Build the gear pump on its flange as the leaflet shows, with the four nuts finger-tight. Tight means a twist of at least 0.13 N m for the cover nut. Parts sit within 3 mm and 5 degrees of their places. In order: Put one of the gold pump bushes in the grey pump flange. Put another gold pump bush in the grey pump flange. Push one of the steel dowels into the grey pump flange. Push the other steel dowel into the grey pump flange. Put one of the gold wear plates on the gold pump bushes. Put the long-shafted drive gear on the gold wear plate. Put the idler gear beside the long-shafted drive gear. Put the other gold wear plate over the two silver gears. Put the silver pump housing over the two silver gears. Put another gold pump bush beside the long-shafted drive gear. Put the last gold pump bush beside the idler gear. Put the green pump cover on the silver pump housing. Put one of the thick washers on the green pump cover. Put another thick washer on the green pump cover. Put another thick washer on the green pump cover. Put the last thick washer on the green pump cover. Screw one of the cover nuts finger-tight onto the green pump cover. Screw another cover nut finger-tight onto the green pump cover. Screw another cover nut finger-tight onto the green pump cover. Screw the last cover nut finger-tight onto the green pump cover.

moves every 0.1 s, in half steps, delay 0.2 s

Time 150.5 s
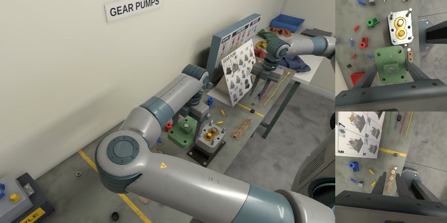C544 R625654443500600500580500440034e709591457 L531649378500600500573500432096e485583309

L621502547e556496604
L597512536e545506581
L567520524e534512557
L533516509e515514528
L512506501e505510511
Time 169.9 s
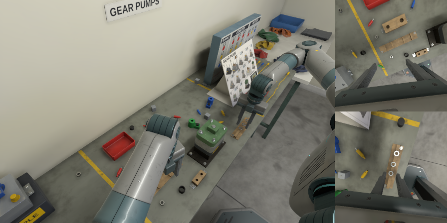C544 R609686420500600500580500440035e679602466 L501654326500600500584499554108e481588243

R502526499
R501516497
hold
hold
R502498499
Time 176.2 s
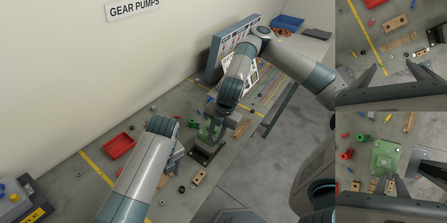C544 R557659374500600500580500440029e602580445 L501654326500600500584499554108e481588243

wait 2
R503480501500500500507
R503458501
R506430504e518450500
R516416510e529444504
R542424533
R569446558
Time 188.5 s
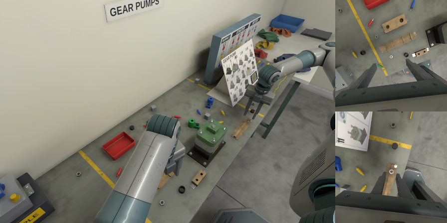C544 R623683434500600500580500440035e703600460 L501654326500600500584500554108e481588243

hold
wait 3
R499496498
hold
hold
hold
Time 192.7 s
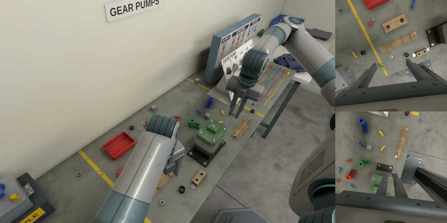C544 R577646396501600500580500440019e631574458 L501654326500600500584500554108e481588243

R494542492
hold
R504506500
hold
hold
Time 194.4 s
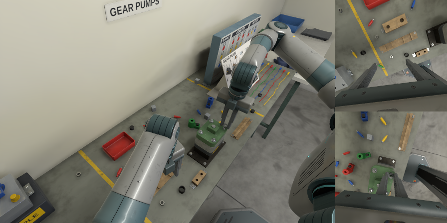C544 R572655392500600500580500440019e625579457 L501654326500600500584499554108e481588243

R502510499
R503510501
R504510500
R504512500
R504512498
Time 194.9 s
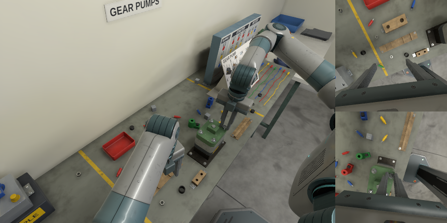C544 R572657392500600500580500440019e625581457 L501654326500600500584499554108e481588243

R502510499
R502506499
hold
hold
R503500501500500500510
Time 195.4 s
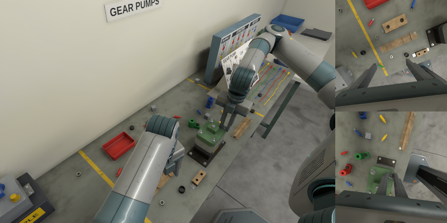C544 R572659392500600500580500440019e624582458 L501654326500600500584499554108e481588243

hold
R503500501
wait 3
R503480501 L504512498500484500460
R503458501 L505528497500466500460
R508434507500498500500 L507552497500440500460
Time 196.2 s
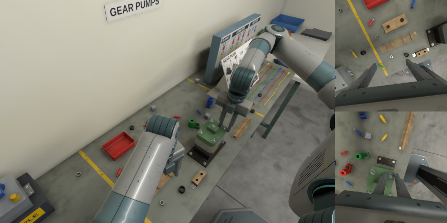C544 R572659392500600500580500440029e624582458 L501654326500600500584499554107e481588243

R518426516500496500500e535454503 L507568497500422500466
R540440543500490500500e571470520 L508582494498408501500
R564466569500484500500e606492532 L511586495500402500500
R580488590500480500500e631518538 L511586495500402500500
R588500598500478500500e642530535 L512584497500408500500
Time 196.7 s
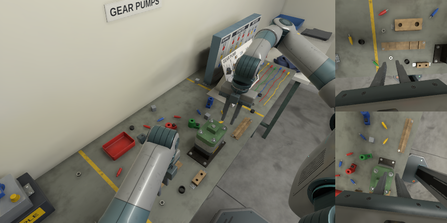C544 R576647396500600500582500443029e635575460 L502668325501600500547500589034e480595243

R588508598500478500500e644532525 L507574497501432502500
R587512596500478500500 L505560497501460502500
R587514596501478497500 L503536496
R585514597502478499500 L502516499
R585516597502478499500 L502504499
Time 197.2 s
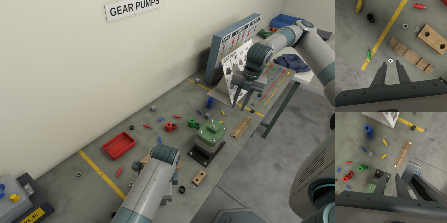C544 R594648417499600499590500457029e668582465 L503684324500600500496500600034e480602244

R585518595502480499500e632532484
R584520593502480499500
R580518590502480499500
R566516575502482499500
R551512556502486499500
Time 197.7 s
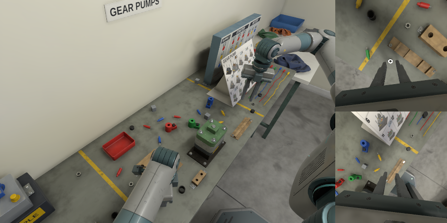C544 R612652438499600500596501472029e696590462 L503686324500600500495500600034e480602244

R531506532
hold
hold
hold
hold
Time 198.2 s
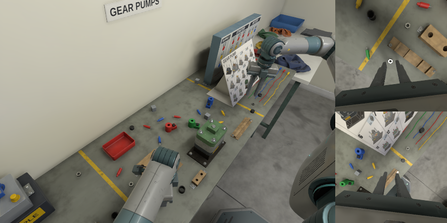C544 R620654448500600500598500479029e705592459 L503686324500600500495500600034e480602244

hold
R499498498
R498498496
hold
hold
hold
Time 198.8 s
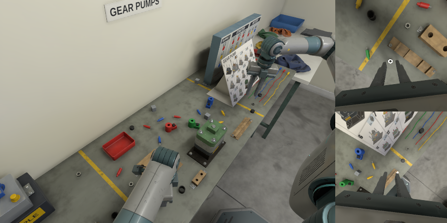C544 R620654448500600500598500479029e704592459 L503686324500600500495500600034e480602244

hold
L501506497500498500500
L500516496500494500500
L500528496500492500500
L498534496500492500500
L500534496500494500500
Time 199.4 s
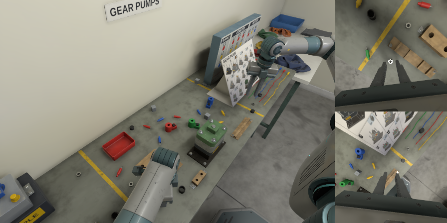C544 R620654447500600500598500479029e704592459 L503688324500600500492500600034e480604244

L499528498
L501516497
hold
hold
hold
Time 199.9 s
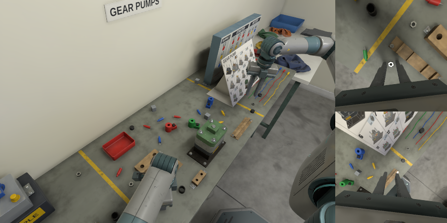C544 R620654447500600500598500479029e704592459 L503693324500600500490500599034e480606244

hold
hold
L499500498
hold
hold
hold
L501498497500500500466
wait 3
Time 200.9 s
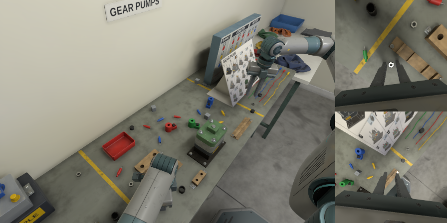C544 R620654447500600500598500479029e704592459 L503694323500600500490500599016e480607244

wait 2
L502476499e498484501
L502452499e498474496
L504424503e497460499
L509410509
L525404535500498500500
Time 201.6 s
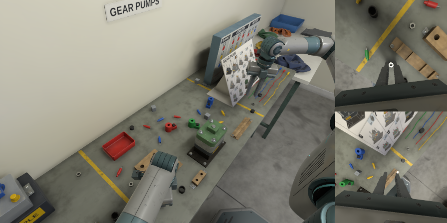C544 R620654447500600500598500479029e704592459 L503685324500600500490500599016e480603243

L542404560500496500500
L556412582
L563418592499496498500
L568424596499496498500e492452634
L568426598500496500500e499450633
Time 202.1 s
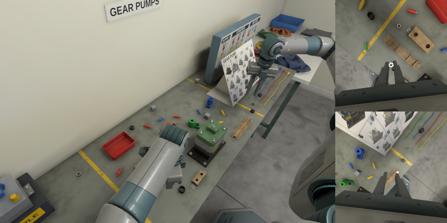C544 R620654448500600500598500479029e704592459 L513666339500600500487500599016e478594259

L569430600502496499500e508452635
L572436601502496499500e516454632
L573438603502496499500
L573442603500496500500
L572448605502496499500
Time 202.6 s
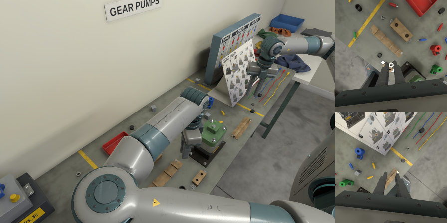C544 R620654447500600500598500479029e704592459 L526653359500600500484500599016e479583288

L574460606502496499500
L570484602502496499500
L563512592502496499500
L542538562
L523552529503498501500
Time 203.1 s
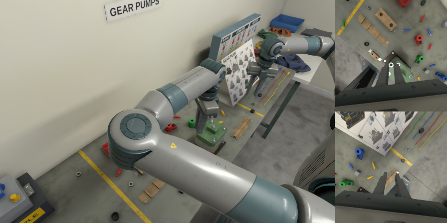C544 R620654448500600500598500479029e704592459 L541647382500600499481501598016e489578315

L507540506
hold
hold
L501500497
hold
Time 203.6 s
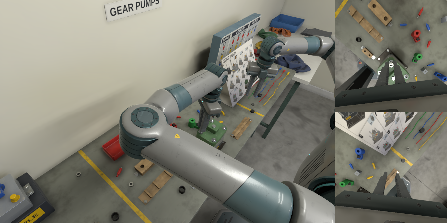C544 R620654447500600500598500479029e704592459 L544654386500600500480500598016e490582320

hold
hold
L500502496
L501506497
L501508497e502502504
L499508498e501502502
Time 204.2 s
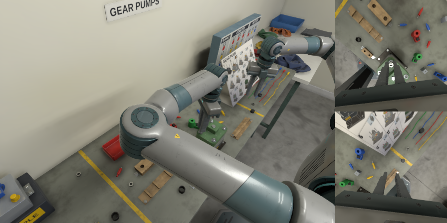C544 R620654448500600500598500479029e704592459 L544654386500600500480500598016e490582320

L499508498e501502502
L500508496
L500508496
hold
L501504497
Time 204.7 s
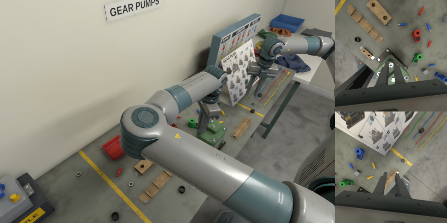C544 R620654448500600500598500479029e704592459 L544656386500600500480500598016e490583320

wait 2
L499500498500502500500
L499500498500508500500
L499500498500532500500
L499500498500562500500
L499502498500594500500
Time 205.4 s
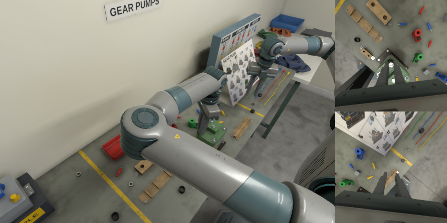C544 R620654448500600500598500479029e704592459 L544657386500600500486500599016e490583320

L499502498500616500500
L499502498500628500500e498512501
L501502497500632500500
L501502497500634500500
L499502498500634500500
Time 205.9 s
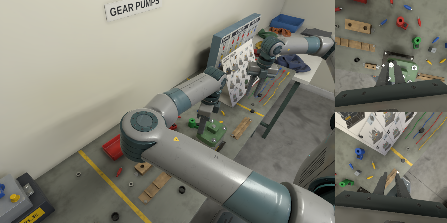C544 R620654448500600500598500479029e704592459 L544657386500600500563500578016e490586320

L499502498500636500500
L499502498500636500500
L499502498500634500500e497512499
L498502496500634500500
L498502496500634500500
